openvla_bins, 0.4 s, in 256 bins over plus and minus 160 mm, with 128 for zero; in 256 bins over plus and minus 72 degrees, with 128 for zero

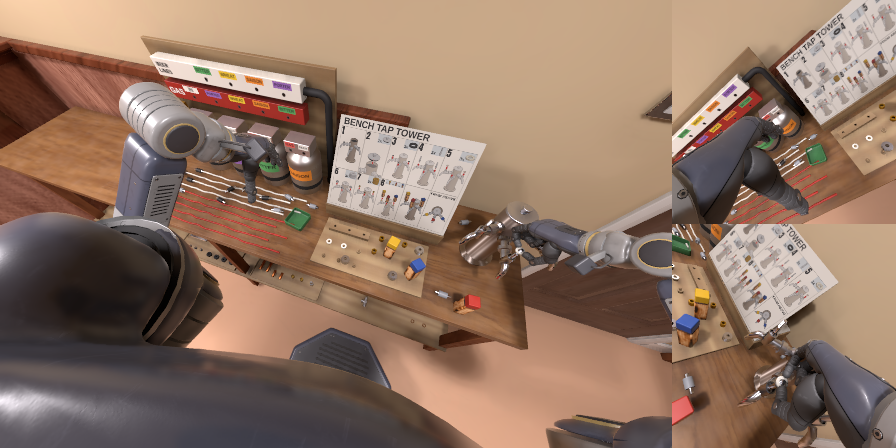R 462 68 562, 0 53 85, -22 -83 51, 6, tips 18 32 107, 18 60 108, 6 44 65, -10 42 58, -22 42 52. L -161 -103 509, 0 54 84, -33 80 -50, 96, tips 15 12 123, 21 -106 124, 4 -106 125, -13 -107 122, -28 -104 102. Base. Camera 1507, 0 -53 -85

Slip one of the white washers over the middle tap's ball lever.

128 136 141 128 128 128 0 128 128 128 128 128 128 128 128 128 128 128 128 128 128 128 128 128 128 128 128 128 255 128 128 128 128 128 128 128 128 128 128 128 128 128 128 128 128 128 128
